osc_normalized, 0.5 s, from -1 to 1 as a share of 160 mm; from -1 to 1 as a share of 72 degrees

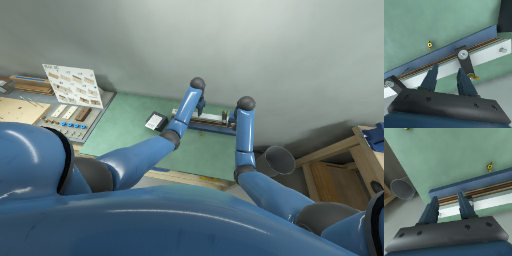R 544 -170 178, 8 -1 -100, 11 99 0, 46. L 614 71 180, 0 0 -100, 57 82 0, 46. Base. Camera 96 11 854, 50 9 -86, 17 -99 0

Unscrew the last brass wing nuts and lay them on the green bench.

[0.662, 0.259, 0.056, 0.020, 0.059, -0.493, 0.02, 0.321, 0.256, 0.046, 0.004, 0.002, -0.161, 0.02, 0.000, 0.000, 0.000]
